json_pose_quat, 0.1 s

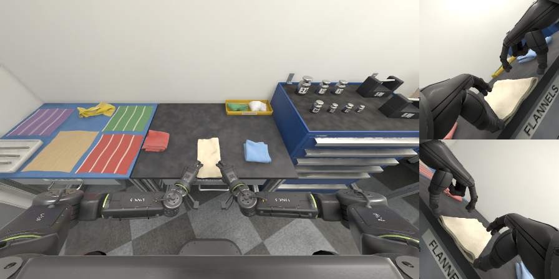R 432 -53 847, 54 22 -82, 76 30 58, 57, tips 13 4 105, 20 74 105, 5 74 105, -8 34 56, -17 33 50. L 432 53 846, 53 -21 -82, -76 30 -57, 57, tips 13 -4 104, 20 -74 106, 5 -74 105, -8 -34 55, -18 -33 50. Base. Head 0 50. Camera 130 0 1448, 64 0 -77, 0 -100 0
{"right": {"position": [0.432, -0.053, 0.847], "rotation": [0.168, 0.534, 0.789, 0.252], "gripper": 0.057, "thumb": [0.013, 0.004, 0.105], "index": [0.020, 0.074, 0.105], "middle": [0.005, 0.074, 0.105], "ring": [-0.008, 0.034, 0.056], "little": [-0.017, 0.033, 0.050]}, "left": {"position": [0.432, 0.053, 0.846], "rotation": [0.168, -0.536, 0.789, -0.249], "gripper": 0.057, "thumb": [0.013, -0.004, 0.104], "index": [0.020, -0.074, 0.106], "middle": [0.005, -0.074, 0.105], "ring": [-0.008, -0.034, 0.055], "little": [-0.018, -0.033, 0.050]}, "base": [0.000, 0.000, 0.000], "head": [-0.001, 0.874]}

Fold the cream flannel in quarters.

{"right": {"position": [0.431, -0.055, 0.838]}, "left": {"position": [0.431, 0.054, 0.837], "index": [0.020, -0.075, 0.105], "little": [-0.017, -0.033, 0.049]}, "head": [0.001, 0.874]}
